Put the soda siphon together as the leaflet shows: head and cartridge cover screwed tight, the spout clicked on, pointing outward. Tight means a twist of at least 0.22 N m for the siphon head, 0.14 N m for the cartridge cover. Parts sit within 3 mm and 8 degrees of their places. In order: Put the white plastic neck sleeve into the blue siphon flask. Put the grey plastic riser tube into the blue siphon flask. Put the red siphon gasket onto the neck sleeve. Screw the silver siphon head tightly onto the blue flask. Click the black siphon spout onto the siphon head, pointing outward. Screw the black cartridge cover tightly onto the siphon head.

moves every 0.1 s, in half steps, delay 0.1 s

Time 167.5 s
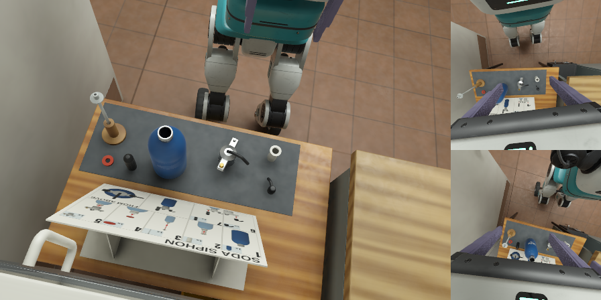C567 R469630392500600500600500493128e443584460 L540632369500600500600500493128e608581397

hold
B505500498
B516500492
B531500485
B544499479
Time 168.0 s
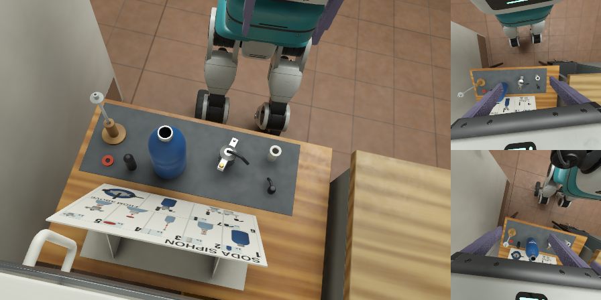C567 R467630390500600499600500491128e443584458 L538631366500600500600500491128e607581394

B552499475
B554499473
B551499475
B543499479
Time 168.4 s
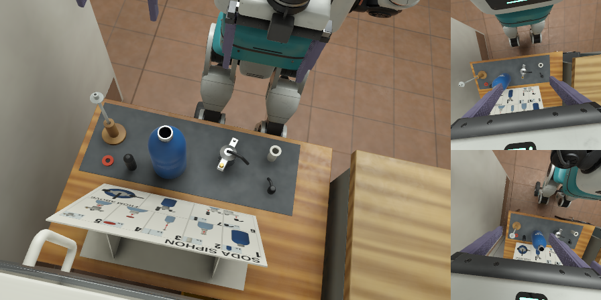C567 R460630375500600500599500484128e441584445 L530632346500600500599500484128e600581369

B531499485
B515499492
hold
hold
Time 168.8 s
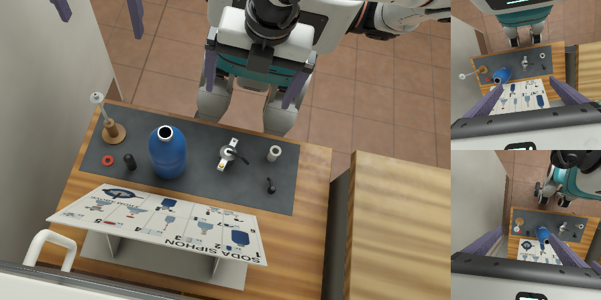C567 R454630365501600500598499480128e438584436 L522632332500600501598500480128e593581352

hold
hold
hold
hold
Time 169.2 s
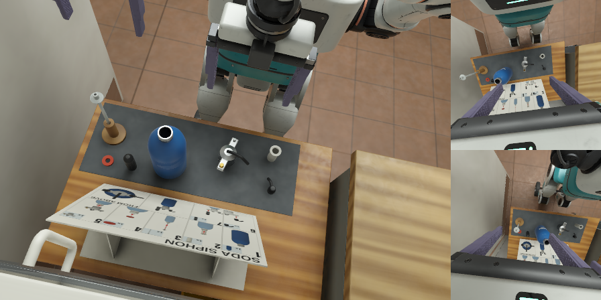C567 R455630366500600500598500480128e439584437 L523632334500600500598500480128e593581353

R500500500498502499500 L502498501
R499508496488506493500e472528518 L509488502
R498514494477512483500 L518484504
R498518492467520469500 L539508508
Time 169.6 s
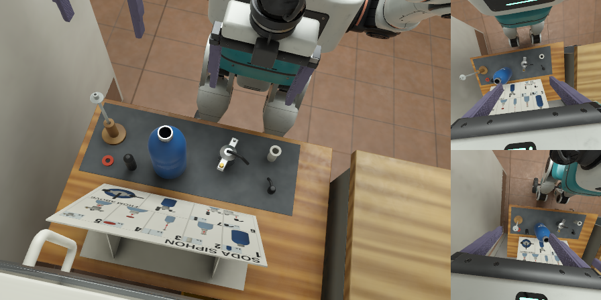C567 R455631365504600493597494477128e436586438 L524630334500600500598500480128e594581353

R503516487464522456500 L565540512
R511510480470518448500 L574554514e588504495
R515506477477514444500 L574556514e582508499
R515504479484508448500 L572556514e578514498
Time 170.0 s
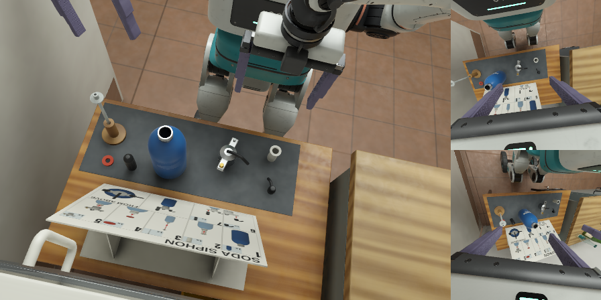C567 R456634362535588466583455469128e421610448 L538639336500600500598500480128e609581352

R516502483493500456500e470590479 L570554515e574516499
R516502483499496459500e490544492 L572554514e573520501
R516508481509490454500e492530484 L578558514502502499500e576526505
R509518481517484456500 L578558513
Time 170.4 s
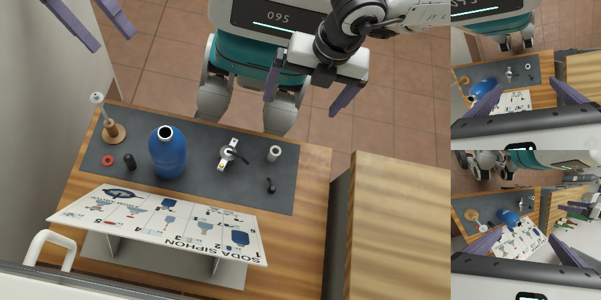C567 R460634358563568463562427471128e413632444 L554651340499600500598501479128e627585352

R500526484525486471500 L565552512
R493532487533490491500e485596374 L553542511499500498500
R483542484543498507500 L537528507
R480542480550506518500e507520393 L522516505
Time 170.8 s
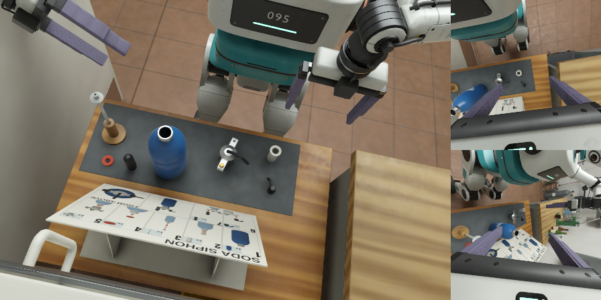C567 R459640354578561483551424460128e410647426 L568662342500600500598500479128e642591353

R483534482543512522500e506488436
R484526486533518522500e502470468
R484522486529524523500e499464488
R485520483529530525500e500460492 Le498498501
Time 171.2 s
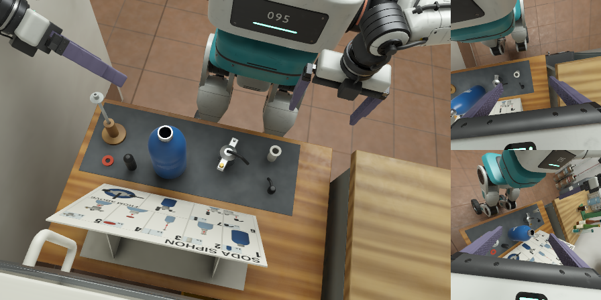C567 R455648350566575497555449433128e411647410 L570663342500600500598500479128e644593354

R484520479528536528500e504460491
R484520477530542534500e505456488
R482520478529550540500e508448483
R480520478528554542500e510448483
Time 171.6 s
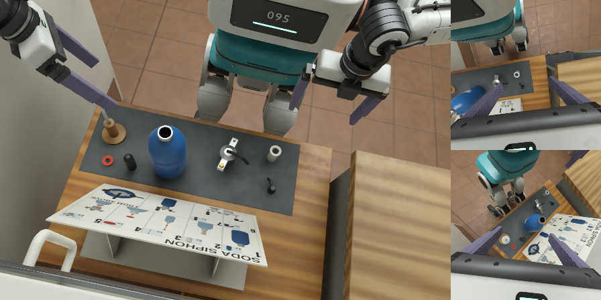C567 R452652346546589500539480410128e412637407 L570663342500600500598500479128e644592354

R481516484524552545500e514444482
R480514493521550548500e517438485
R478510502517550549500e520434491
R473510509512548546500e519438501
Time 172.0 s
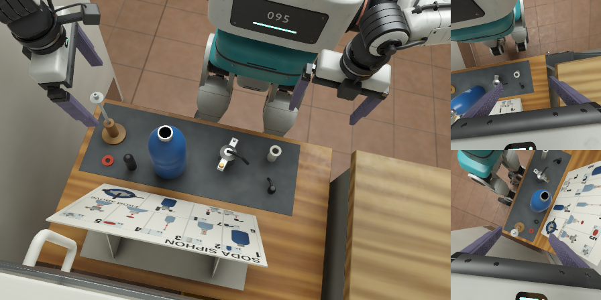C567 R447656343513599506502506400128e415624403 L570663342500600500598500479128e644592354

R467518515503550536500e509458520
R469528514494546518500e496484538 L500500500
R481534505486532495500
R493528498484518486500
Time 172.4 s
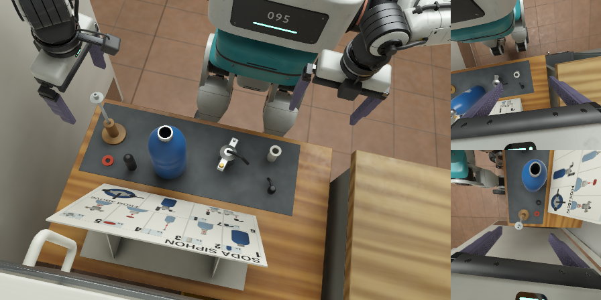C567 R441660346494600506466503406128e417615407 L570663342500600500598500479128e644592354

R497516497
R499504498497500497500
hold
R502498499500500500500
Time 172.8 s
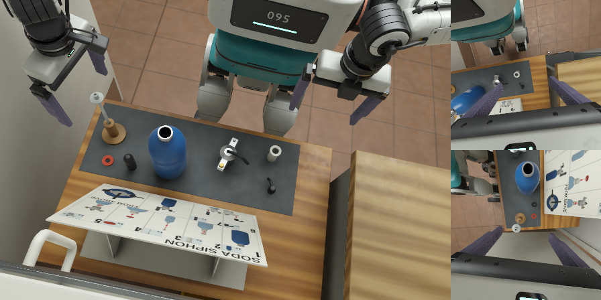C567 R440663345500600500461500408128e414620412 L570663342500600500598500479128e644592354

hold
R500500500
B499500497
B499500484
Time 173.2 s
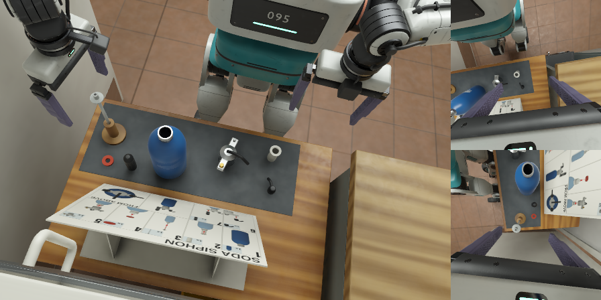C567 R440663345500600500461500408128e414620412 L570663342500600500598500479128e644592354

B500500467
R499500502 B501500454
L498500499 B500500451
B500500458
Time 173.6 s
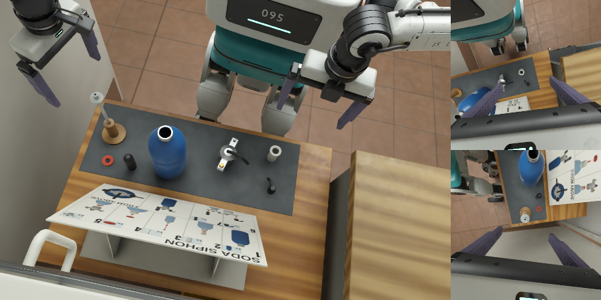C567 R434663355500600500453500412128e414620424 L562663341500600500595500470128e637592346

B500500475
hold
R501500498 L502500499
hold
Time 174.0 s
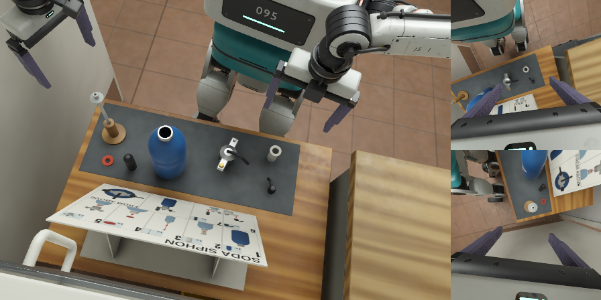C567 R428663366500600500446500416128e414620436 L555663340500600500593500462128e630592338

hold
hold
hold
L500486500500500500460
L500480500500500500460
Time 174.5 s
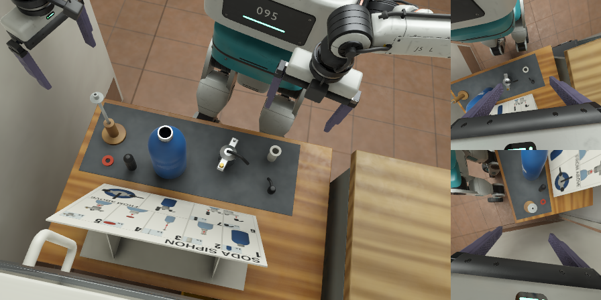C567 R429663365500600500446500416128e414620435 L556663340500600500593500462128e631592339

L500516500500500500460
L500560500
L500586500e492518479
L500594500500500500460e490518478
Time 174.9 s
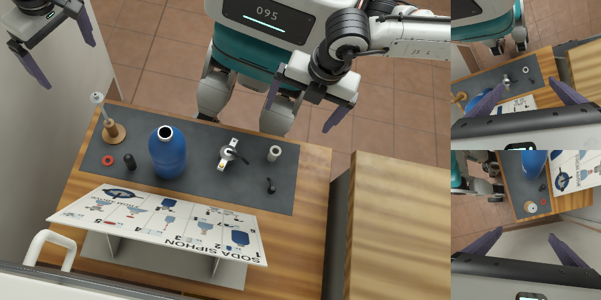C567 R429663365500600500446500416128e414620435 L556667340500600500593500462114e630594337

L500594500500500500460e485522473
L500594500501500502475e482524472
L500592500e478524471
L500588500e474524472
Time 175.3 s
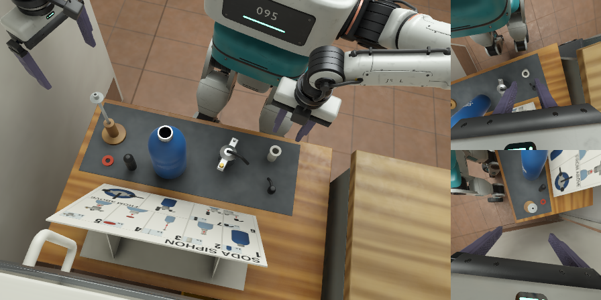C567 R429663365500600500446500416128e414620435 L555689340500600501593500462048e626598331

L500576500
L500560500
L500540500
L500526500
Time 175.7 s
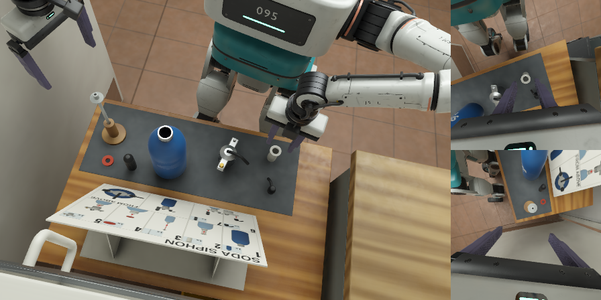C567 R429663365500600500446500416128e414620435 L555706340500600501593500462048e621604325

L500512500
hold
hold
hold
hold
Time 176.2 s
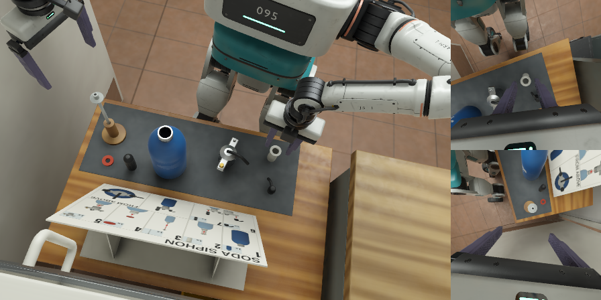C567 R429663365500600500446500416128e414620435 L556709340500600500593500462048e619605324

L499516498e496516491
L498532499e493532481
L498532501e491532482
L498524501
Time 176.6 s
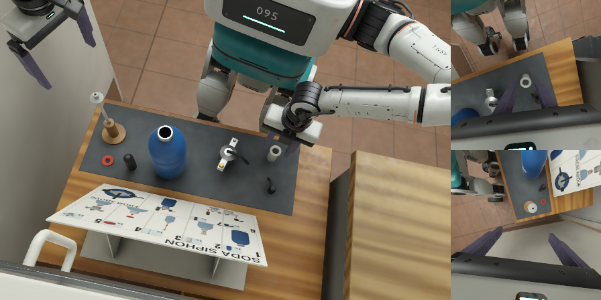C567 R429663365500600500446500416128e414620435 L555714340500600501593500462048e619609322

L500514500
hold
hold
hold
L500500500500500500460
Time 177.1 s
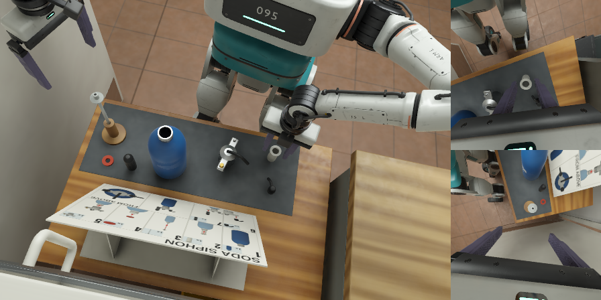C567 R429663365500600500446500416128e414620435 L555716340500600500593500462048e618611320

L500500500500500500460
L500500500500500500460
hold
L500500500500500500460
L500500500500500500490
L500492500500500500490
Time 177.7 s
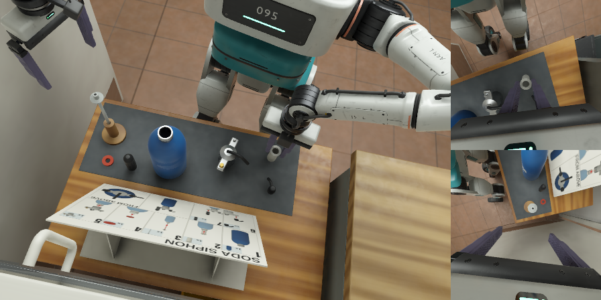C567 R429663365500600500446500416128e414620435 L555716340500600500593500462031e618611320

L498476501500500500490
L487458497
L466442497
L445436494
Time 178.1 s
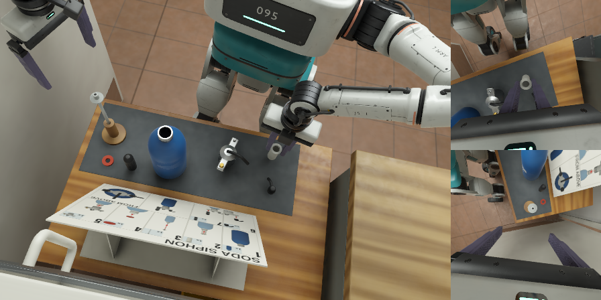C567 R429663365500600500446500416128e414620435 L554711340499600500593501462031e619609322

L430436492
L423438491e440470508
L421438492
L421438492
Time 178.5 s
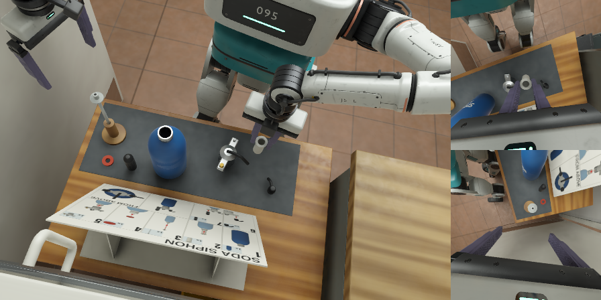C567 R429663365500600500446500416128e414620435 L540697338500600500593500462031e608603323

L421438492
L421438492
L421438492
L421438490e434484524
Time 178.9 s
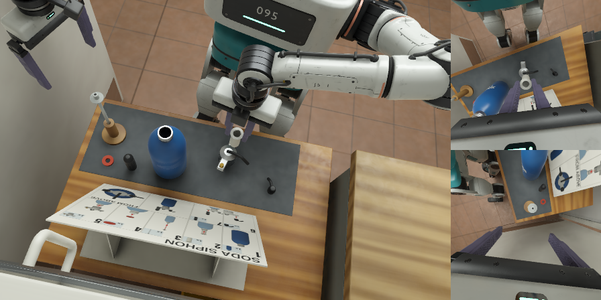C567 R429663365500600500446500416128e414619435 L522682337500600501593500462031e594599325

L419438490
L419438492
L421438492
L423438489498500501500
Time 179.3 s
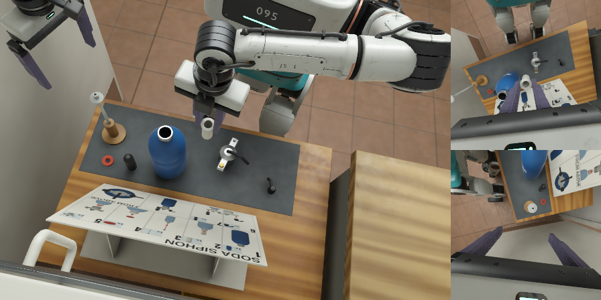C567 R429663365500600500446500416128e414620435 L504668335500600501593500462031e579597331

L421440490
L430460492
L444494492e442514530
L463518493
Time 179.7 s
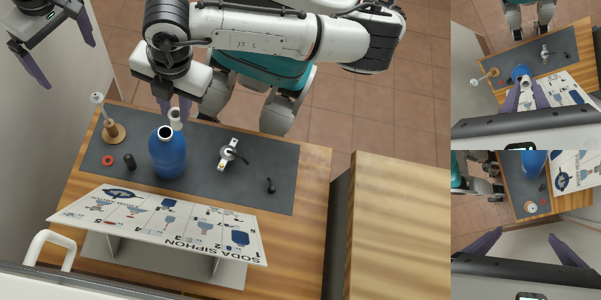C567 R429663365500600500446500416128e414620435 L489657333501600501593500462031e561599339

L482524496
L495518497
hold
hold
